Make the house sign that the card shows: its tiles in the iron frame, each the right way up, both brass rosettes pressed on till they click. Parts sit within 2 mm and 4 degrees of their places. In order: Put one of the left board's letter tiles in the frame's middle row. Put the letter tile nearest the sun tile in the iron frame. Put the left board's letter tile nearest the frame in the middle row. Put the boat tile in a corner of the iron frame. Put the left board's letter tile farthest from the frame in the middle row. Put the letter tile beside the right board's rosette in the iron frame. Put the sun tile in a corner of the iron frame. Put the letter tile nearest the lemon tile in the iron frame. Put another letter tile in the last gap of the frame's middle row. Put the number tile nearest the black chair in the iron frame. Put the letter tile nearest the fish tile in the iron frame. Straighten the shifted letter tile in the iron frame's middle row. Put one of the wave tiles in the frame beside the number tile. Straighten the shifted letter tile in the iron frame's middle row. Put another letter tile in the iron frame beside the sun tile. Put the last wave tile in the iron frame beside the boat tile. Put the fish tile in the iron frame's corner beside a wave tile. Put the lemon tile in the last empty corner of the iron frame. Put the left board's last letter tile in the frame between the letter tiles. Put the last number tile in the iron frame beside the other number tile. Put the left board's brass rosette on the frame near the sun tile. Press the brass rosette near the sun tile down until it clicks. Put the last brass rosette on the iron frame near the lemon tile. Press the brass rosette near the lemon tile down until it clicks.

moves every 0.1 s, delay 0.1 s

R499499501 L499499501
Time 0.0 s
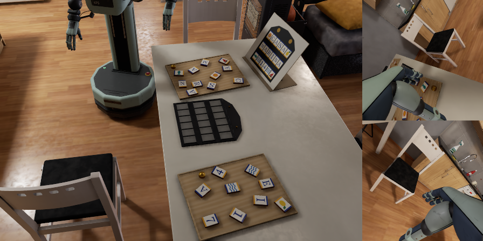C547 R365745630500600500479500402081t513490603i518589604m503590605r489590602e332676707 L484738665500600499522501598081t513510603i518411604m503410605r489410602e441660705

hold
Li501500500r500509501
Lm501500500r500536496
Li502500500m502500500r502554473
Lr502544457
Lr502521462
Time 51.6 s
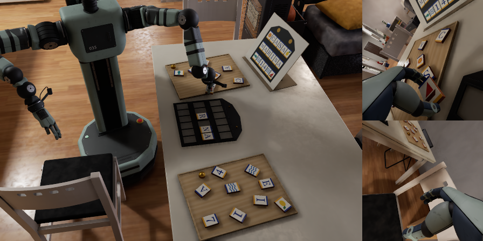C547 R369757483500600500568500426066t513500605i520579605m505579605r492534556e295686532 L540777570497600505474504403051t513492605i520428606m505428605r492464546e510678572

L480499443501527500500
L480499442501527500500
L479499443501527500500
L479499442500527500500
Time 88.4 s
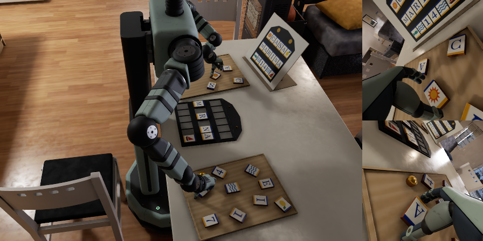C547 R527785429500600500573500569074t513496605i520582605m505583605r492534556e476677412 L553779612500600500438500422067t513501604i520421605m505421605r492466555e512704643

Rt500501499i500497500r500500499
R500499500t500504499i500494500m500494500r500500501
Rt500505499i500492500m500492500r500500501
Rt500508500i500495500m500490500
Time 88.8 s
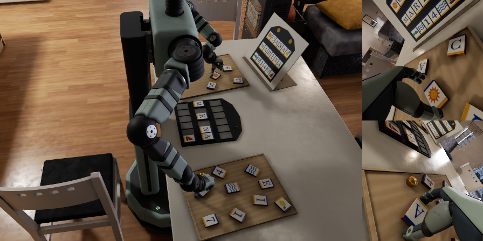C547 R526785429500600500573500569065t513499605i519576605m505578605r492534555e475677412 L553779612500600500438500422067t513501604i520421605m505421605r492466555e512704643

Rt500505500i500495500m500495500
Rt500505500i500496500m500496500
Ri500499500m500498500
Rt500509500i500497500m500496499r500500498
Rt501515500i500494500m500493499
Rr500500497
R499499500t501515499i500492500m500492499
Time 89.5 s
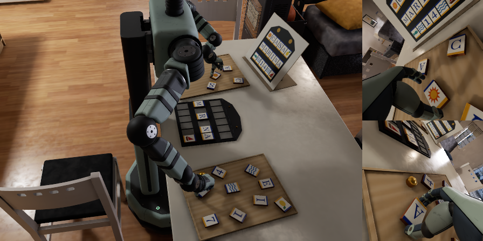C547 R527785429500600500573500569052t513506605i520571605m505571605r492534554e475677412 L553779612500600500438500422067t513501604i520421605m505421605r492466555e512704643

R499493501r500500498
R500487501500499500500r500500498
R501485505500496500500i499493499r500500498
R502485510500492499500
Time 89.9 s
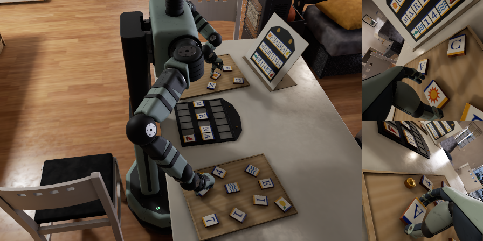C547 R527782429500600500572500569051t513506605i520570606m505570605r492534552e475674412 L553779612500600500438500422067t513501604i520421605m505421605r492466555e512704643

R505486519500485499500r500500498
R509490528500477499500
R513494540500467499500e541500484
R515498548501460498500r500501498e557505483
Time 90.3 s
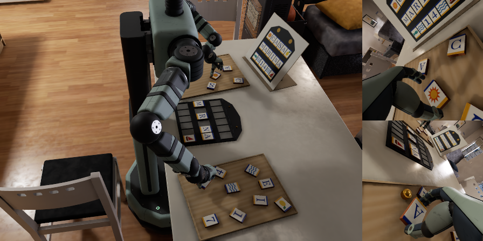C547 R529777436501600500556499583051t513506605i520570605m505570605r492534549e481670409 L553779612500600500438500422067t513501604i520421605m505421605r492466555e512704643

R517499553502456498500e576507486
R516500552502457499500e593503493
R513499542501465499500e599493505
R509499531500473499500r500501499e594487516
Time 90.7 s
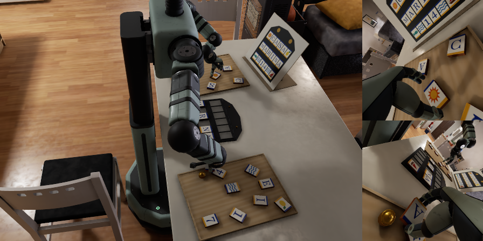C547 R536776457503600503499497600051t513506605i520570605m505570605r492535548e511672403 L553779612500600500438500422067t513501604i520421605m505421605r492466555e512704642

R506499527501477499500e578490525
R509499529501475499500e568497531
R511499540502467499500
R514499549502460499500
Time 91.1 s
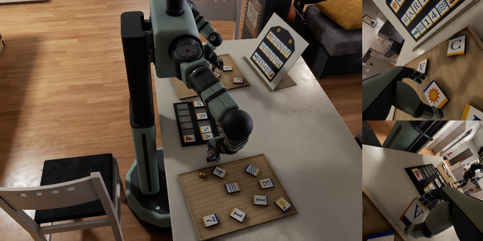C547 R540776470502600504462497592051t513506605i520570605m505570605r492536547e546668412 L553779612500600500438500422067t513501604i520421605m505421605r492466555e512703643

R516499553502457500500
R516499554502456500500
R515499553502457500500
R514499551502458501500
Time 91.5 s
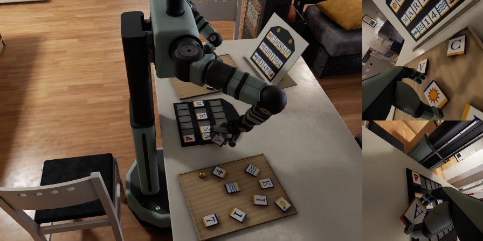C547 R547776491499600508416495554051t513506605i520570605m505570605r492536547e575669442 L554779613499600500438500422067t513501604i520421605m505421605r492466555e512704643

R512500544502463501500e516495591
R510502537501469500500e505491587
R508504526501477500500e496493570
R505505519501484500500e493498551
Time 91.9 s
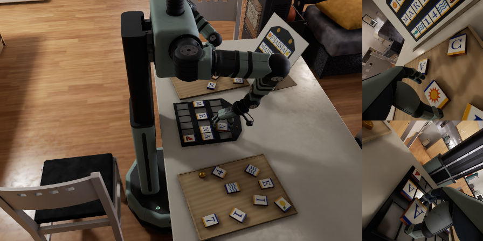C547 R553777510493599508400493502051t513506605i520570605m505570605r492536547e584667480 L553779613500600500438500422067t513501604i520421605m505421605r492466555e512704643

R503504511501490500500e494501530
R502503504500494500500e496502517
R501502501e498502509
R500501499e499501505
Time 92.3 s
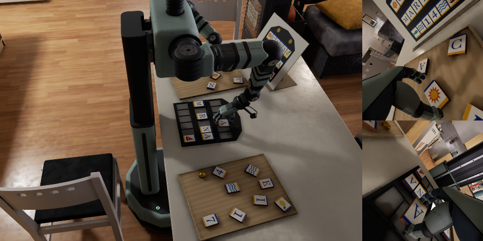C547 R555779516492599507401493485051t513506605i520570605m505570605r492536547e581667496 L553779613500600500437500422067t513501604i520421605m505421605r492466555e512704643

R499500499e499500502
R499500499e500500501
hold
hold
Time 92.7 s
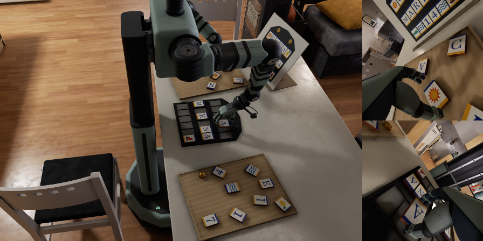C547 R555779516492599507402493484051t513506605i520570605m505570605r492536547e581667497 L553779613500600500437500422067t513501604i520421605m505421605r492466555e511704643

hold
hold
R499500498
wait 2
R500503497501500499500
